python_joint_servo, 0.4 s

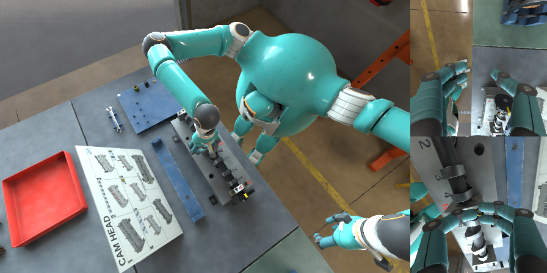R joints 110 49 -78 107 102 -88 106, 419 -57 148, 5 -2 -100, 90 -42 5, 2, tips 0 -11 129, 12 8 131, -12 8 131. L joints 133 100 -107 109 -67 94 17, 384 391 227, -1 1 -100, 97 -26 -1, 42, tips 0 31 145, 12 -29 146, -12 -29 147. Torso joints 470. Base. Camera 597 123 822, -29 -29 -91, -68 73 -1
right.servo_j([1.916, 0.852, -1.362, 1.866, 1.780, -1.527, 1.858])
right.gripper.move(0.002)
right.move_thumb(0.000, -0.011, 0.129)
right.move_index(0.012, 0.008, 0.131)
right.move_middle(-0.012, 0.008, 0.131)
left.servo_j([2.316, 1.738, -1.871, 1.899, -1.173, 1.645, 0.298])
left.gripper.move(0.042)
left.move_thumb(0.000, 0.031, 0.145)
left.move_index(0.012, -0.029, 0.146)
left.move_middle(-0.012, -0.029, 0.147)
torso.move(0.470)
base.move(0.000, 0.000, 0.000)

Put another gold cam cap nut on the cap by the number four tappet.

right.servo_j([1.914, 0.852, -1.364, 1.869, 1.779, -1.526, 1.854])
right.gripper.move(0.011)
right.move_thumb(0.000, -0.016, 0.129)
right.move_index(0.012, 0.013, 0.130)
right.move_middle(-0.012, 0.013, 0.130)
left.servo_j([2.317, 1.738, -1.870, 1.899, -1.173, 1.646, 0.299])
left.move_thumb(0.000, 0.030, 0.146)
left.move_middle(-0.012, -0.029, 0.146)
